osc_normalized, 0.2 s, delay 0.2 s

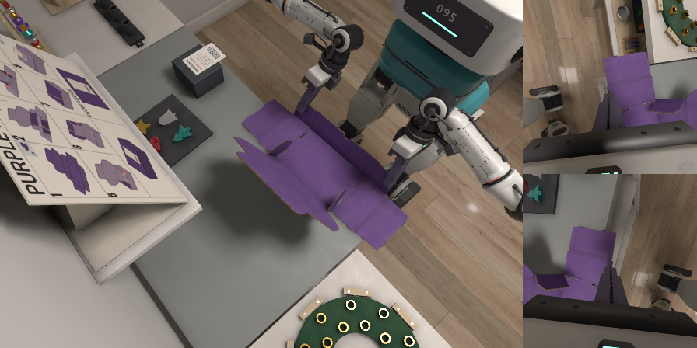R 378 -169 845, 34 -13 -93, -94 -10 -33, 3. L 363 163 847, 32 14 -94, 95 -2 32, 2. Base. Camera 880 244 1767, -26 -32 -91, -76 64 0

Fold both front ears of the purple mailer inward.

[0.090, 0.029, 0.031, -0.110, 0.047, 0.369, 0.91, 0.094, -0.025, 0.033, 0.112, 0.056, -0.380, 1.00, 0.000, 0.000, 0.000]
